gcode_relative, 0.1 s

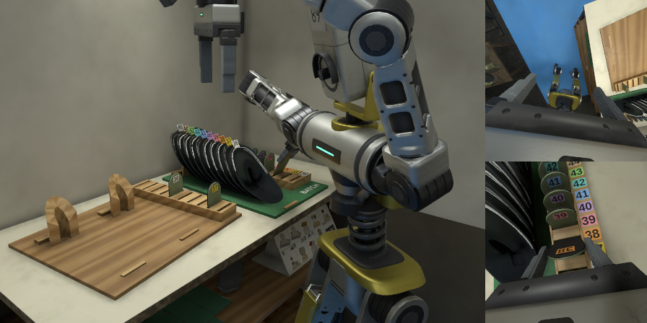R -113 -629 123, 30 -52 -80, -86 -50 0, 69. L 395 84 532, 0 0 -100, 0 -100 0, 110. Base. Camera 618 788 628, -34 -89 -31, -93 36 1

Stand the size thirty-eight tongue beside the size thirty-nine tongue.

T1 G91 G1 X0.3 Y-1.5 Z0.2 A1.0 B0.6 C0.0 S59.5
